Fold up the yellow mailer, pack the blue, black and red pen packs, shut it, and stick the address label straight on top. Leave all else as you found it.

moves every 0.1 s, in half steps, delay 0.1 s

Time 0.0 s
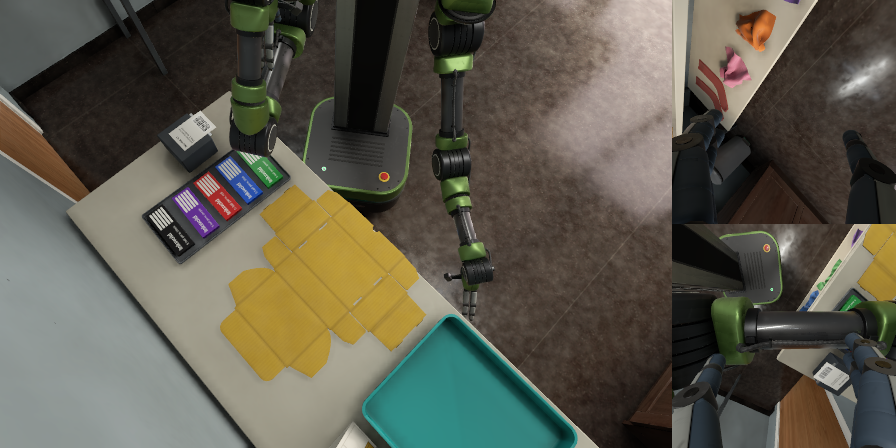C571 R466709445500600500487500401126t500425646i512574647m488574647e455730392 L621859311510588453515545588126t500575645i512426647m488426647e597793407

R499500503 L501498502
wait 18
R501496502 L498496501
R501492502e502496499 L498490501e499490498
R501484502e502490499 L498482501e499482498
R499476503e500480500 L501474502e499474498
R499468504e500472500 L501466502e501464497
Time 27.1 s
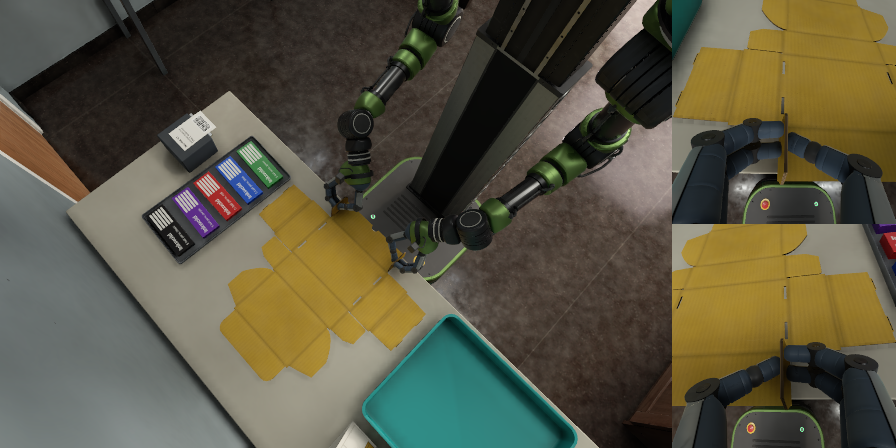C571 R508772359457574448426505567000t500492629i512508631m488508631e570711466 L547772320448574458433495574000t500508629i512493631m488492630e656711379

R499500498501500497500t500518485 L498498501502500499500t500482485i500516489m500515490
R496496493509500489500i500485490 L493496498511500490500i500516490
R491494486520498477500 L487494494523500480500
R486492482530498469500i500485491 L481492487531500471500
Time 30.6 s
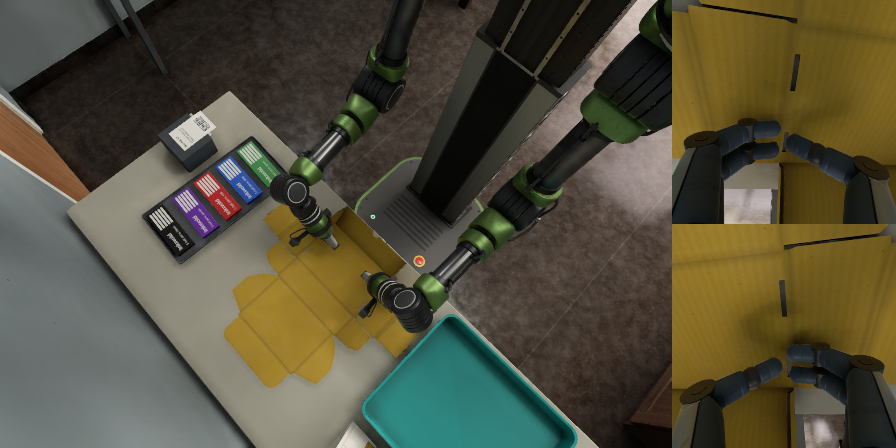C571 R498782341512599503430507571008t500488628i512513631m488514629e533718419 L537782302503599512429493570008t500512627i512487631m488487629e610718343

R414478463487500506500t500489501 L448484475493500511500
R394476465486500502500t500495501i500505500 L453490496497500509500t500505501
R385476470484500497500 L464496518501500508500
R385480476484500497500 L468496529501500508500t500501500
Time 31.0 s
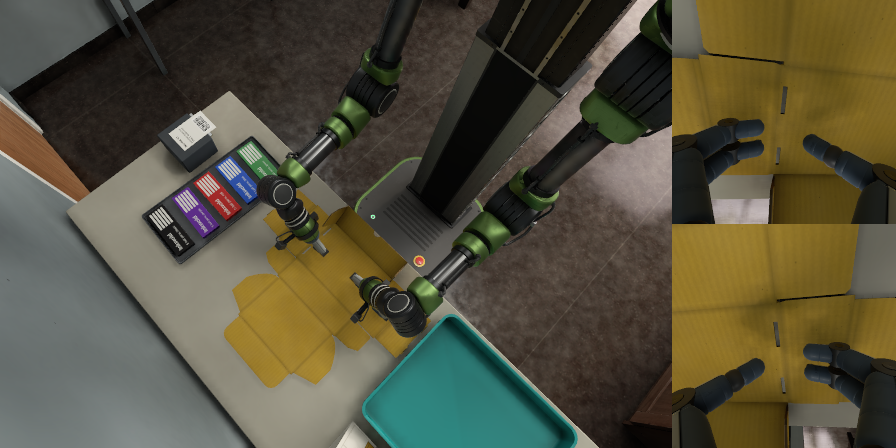C571 R487779335510600497430509571038t500472629i512527630m488527630e527715413 L530780298498600509430492571038t500527629i512472631m488473631e606717340

R394502484486500496500t500499500 L471496535501500510500t500501500
R412526493489500497500 L471498535501500510500
R444540497 L471498535503500510500
R473540496 L471498533502500508500
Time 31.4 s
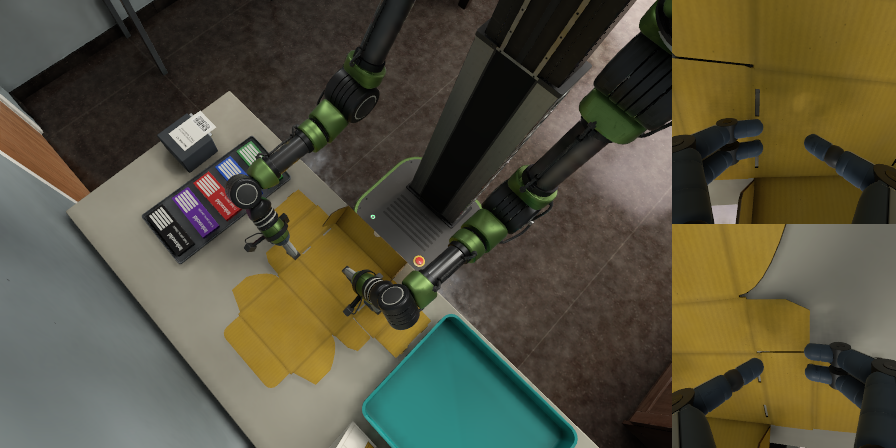C571 R470779332512599490430516570039t500471629i512528631m488528630e514710406 L525779303494599510430489570039t500529629i512472631m488472631e606717341

R501528489 L471498533502500508500
R516514484 L471498533501500508500
R522504482 L473498534501500510500
R519500488 L473498534503500510500
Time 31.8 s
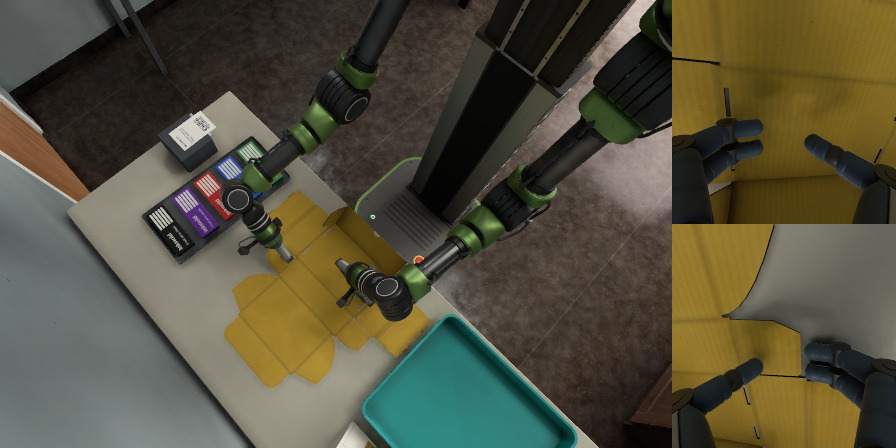C571 R467784330513598488430517570040t500471629i512528631m488528630e511707404 L520779308490599511431485570039t500529629i512472631m488472631e606717342

R516500491 L471498535503500510500
R511498494 L472502530502500508500
R497492505 L480512521
R485482526 L489524512501500504500
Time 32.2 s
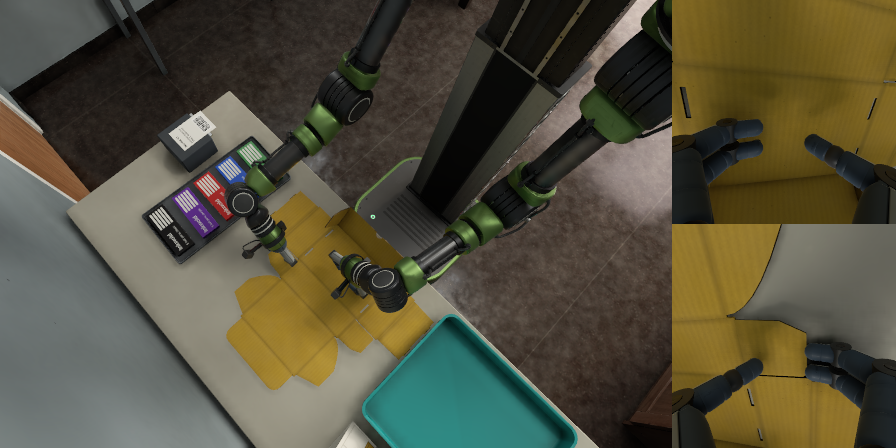C571 R470784328512599488430517570040t500471629i512528631m488528630e512707403 L515779313485598512431481570039t500529629i512472631m488472631e606717344

R487470563 L497534505
R499462599 L501538504
R511458625 L501530502
R518458633 L503522503i500500501
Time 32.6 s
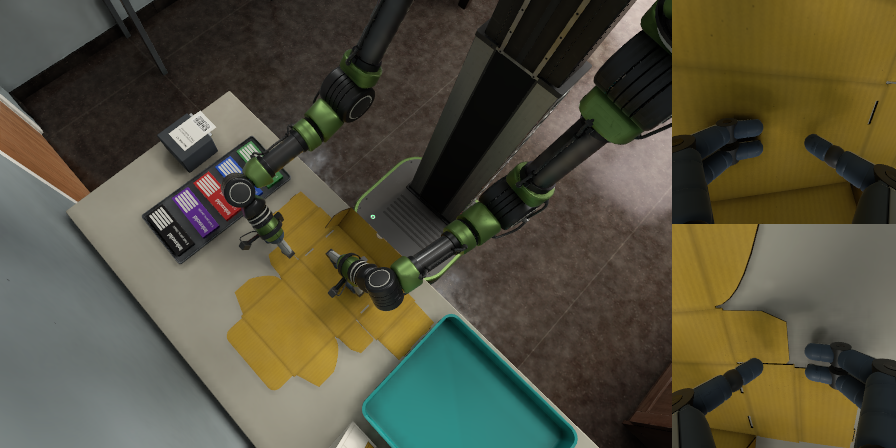C571 R468780335512599488430517570040t500471629i512528631m488528630e514710409 L513783314483598513432479570039t500529629i512472630m488473629e605717343

R519470629500500500500 Lm500498503
R515486617 Li500498503m500497504
R510496583 Lm500496505
Li500497504
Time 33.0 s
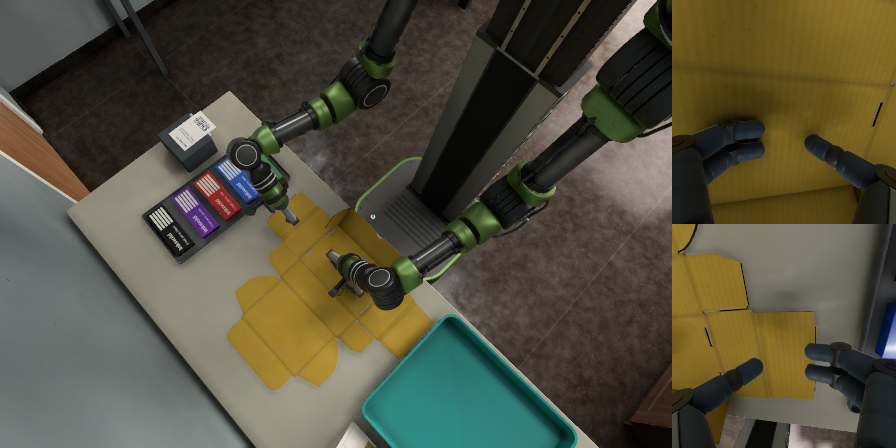C571 R471775356512598487430517570040t500471629i512528631m488528630e524716421 L513784314484598511431481570037t500529629i512474628m488475627e604717343

Lm500495506
Li500497505
Li500496505m500494506
Li500496505m500494507
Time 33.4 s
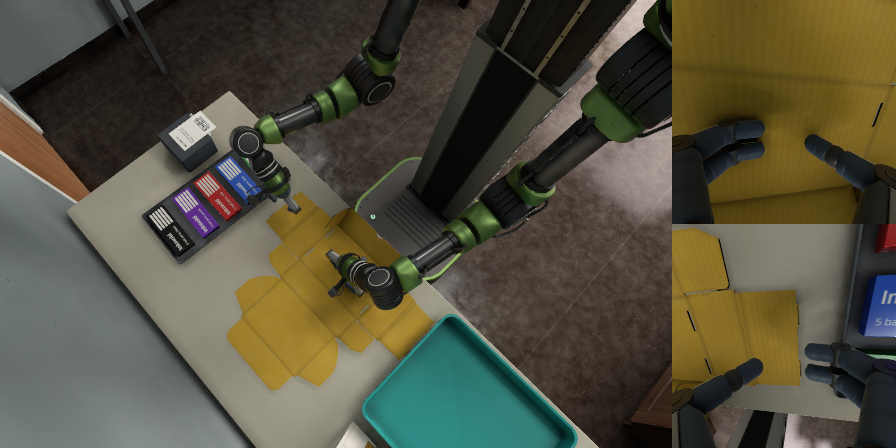C571 R471775362512598487430517570040t500471629i512528631m488528630e527717424 L513784314484598511431481570038t500529629i512474629m488474628e604717343

L502518506503500503500m500493507
Li500495505
R497500499 Lm500493506
Lm500492506
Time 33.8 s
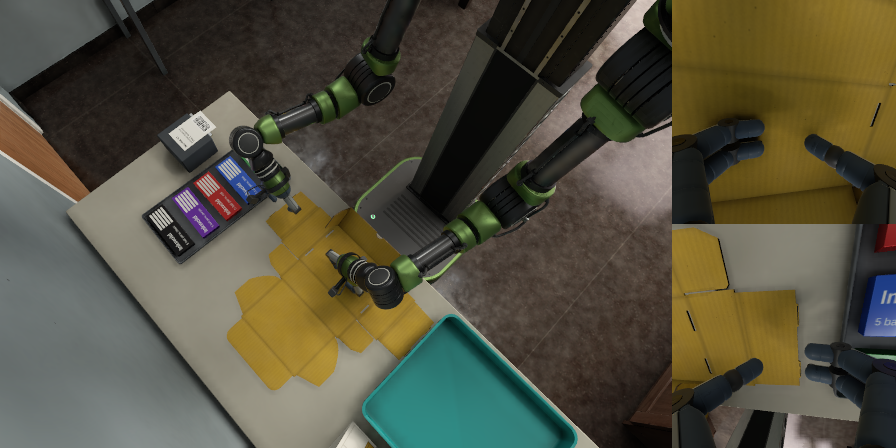C571 R471775362512599488430517570040t500471629i512528631m488528630e527717424 L513783314484598511431481570038t500529629i512473630m488474630e604717343

Lm500492506
Li500495504
hold
Lm500491506
L503522503i500495504
R502514499
R506538498 Lm500491507
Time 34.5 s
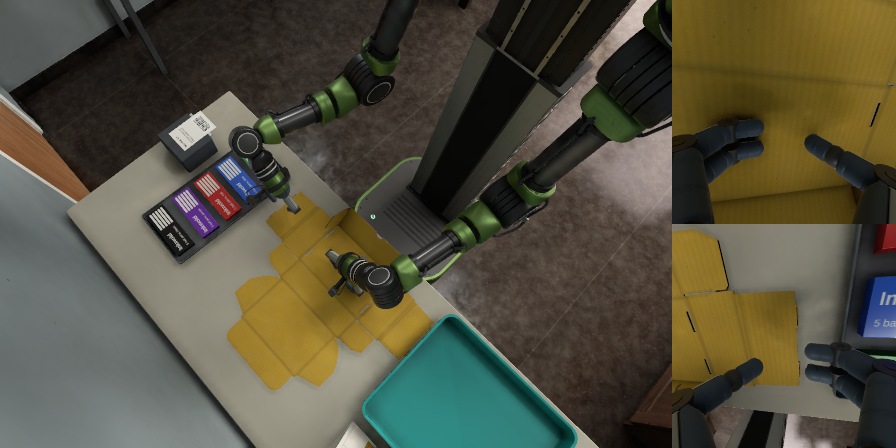C571 R471775362512599488430517570040t500471629i512528631m488528630e526717423 L513783314484598511431481570039t500529629i512473631m488473630e605717343

R507554496
R507554496 Lm500490507
R504540494 Li500494503
hold
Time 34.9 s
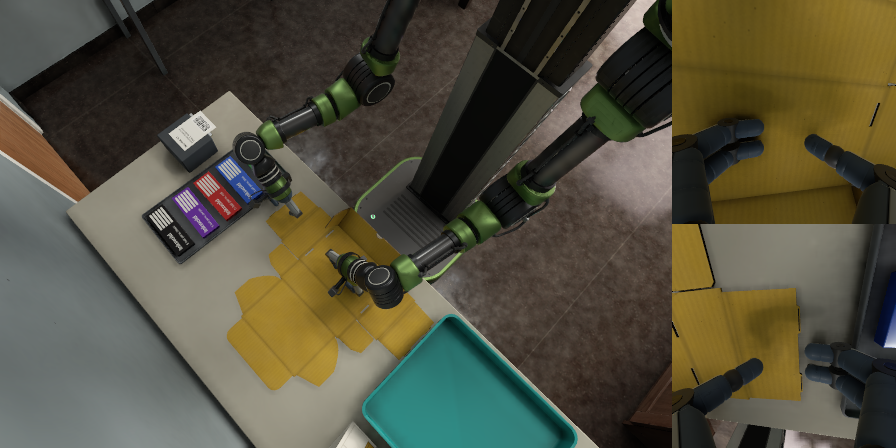C571 R472782361512598488430517570040t500471629i512528631m488528630e526717423 L513783314484598511431481570039t500529629i512473631m488473630e604717343

Lm500489506
hold
hold
R506502494m500500501
R510502491
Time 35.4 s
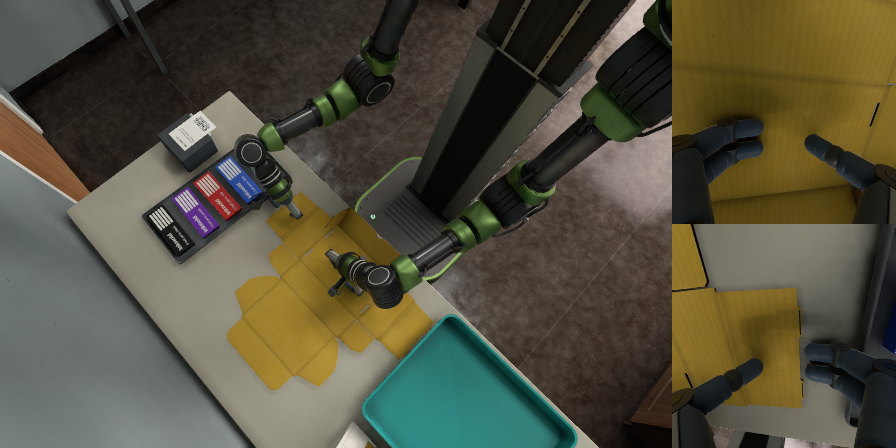C571 R472784361512599488430517570040t500471629i512528630m488527630e526717423 L513783314484598511431481570039t500529629i512472631m488473630e604717343

R513502487 Lm500489506
R511500490
R508494493m500501501
R506486494 Li500495502
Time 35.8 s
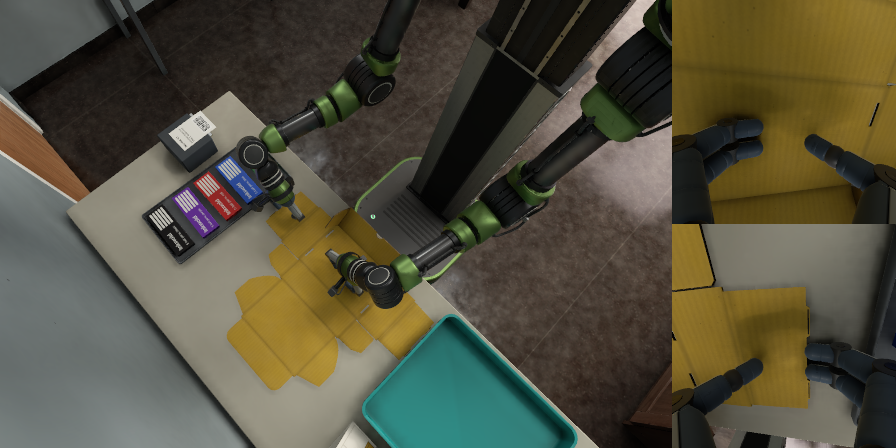C571 R473784360512599488430517570040t500471629i512528631m488528631e527717423 L513783314484598511431481570039t500529629i512472631m488473630e604717343

R506472494499500496500
R510458491497500497500m500499500 Lm500489506
R516444484492500494500i500497499m500498499
R522440478487500494500m500496499 Lm500489507
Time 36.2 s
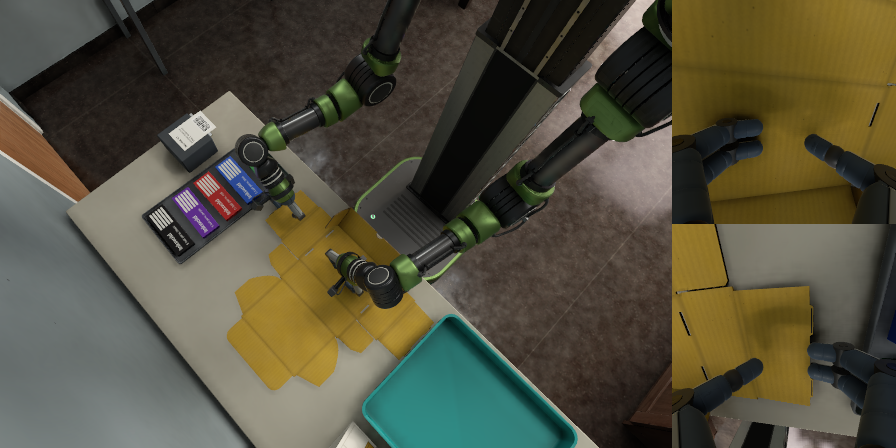C571 R474779359513598487431518570043t500471629i512531632m488531632e527717423 L513783314484598511431481570040t500529629i512472631m488472630e604717343

R532440469484500490500i500495498
R540448462482500491500i500493498m500494498 Lm500489507
R548460453482498489500m500492498 Li500496502
R553474449479498488500i500492498 Li500497502
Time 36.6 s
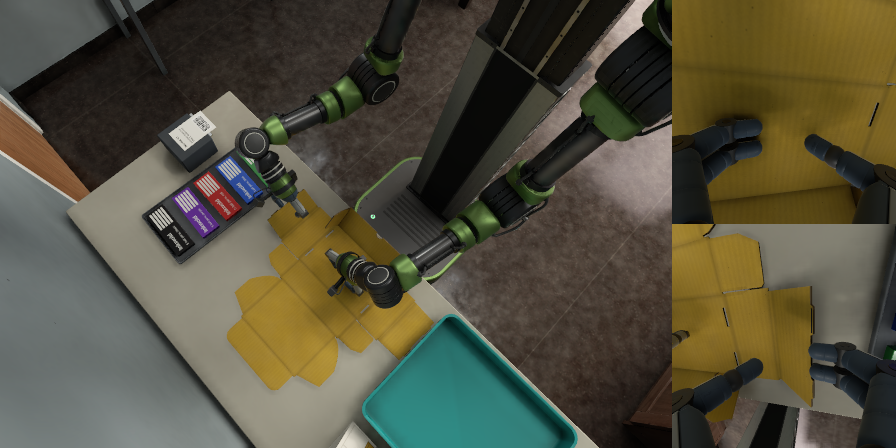C571 R478770355516596479432526568043t500471629i512531631m488532630e529718424 L513783314484598511431481570040t500529629i512471631m488472630e604717343

R551490450476498485500m500493500
R540500462475498483500i500496501
R506496494489500493500i500500502m500500503
R471492528508502506500i500503503m500503504
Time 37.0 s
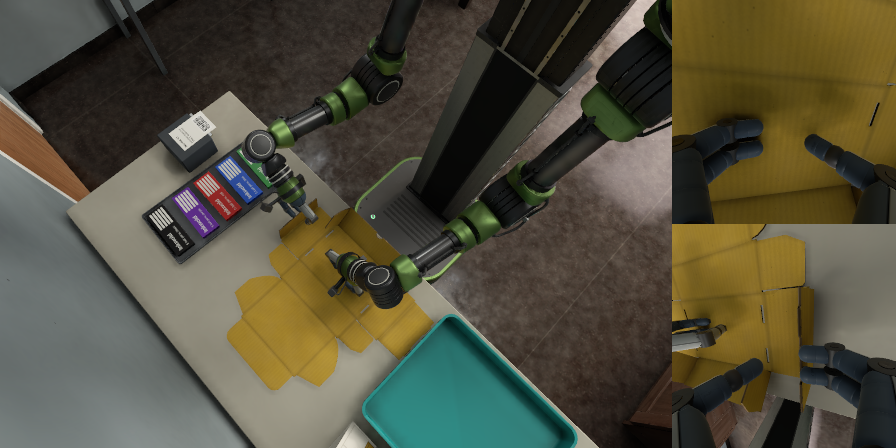C571 R485766348523592469433538563034t500471629i512522628m488521627e531718425 L513783314484598511431481570039t500529629i512472631m488473630e604717343

R441510557523502512500i500504503m500505505
R430536569529502512500i500504502m500505504
R444564554520500502500i500503500m500503501
R468574531504500494500i500503500m500502499 Lm500487507
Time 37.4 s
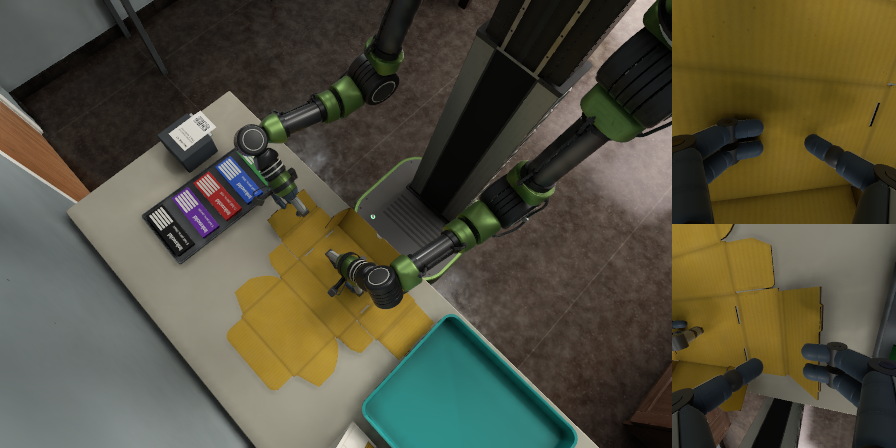C571 R477769356518596478432529568038t500471629i512526631m488526632e529718424 L513783314484598511431481570039t500529629i512472631m488473630e604717343

R489558512
R499532503496500495500
hold
Li500497502
